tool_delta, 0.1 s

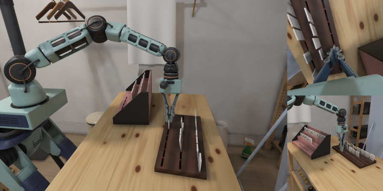R 107 416 727, -3 99 -15, -97 1 22, 4. Base. Camera 482, -1 38 92, 100 3 0

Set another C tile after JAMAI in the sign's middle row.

R500500497500500500496
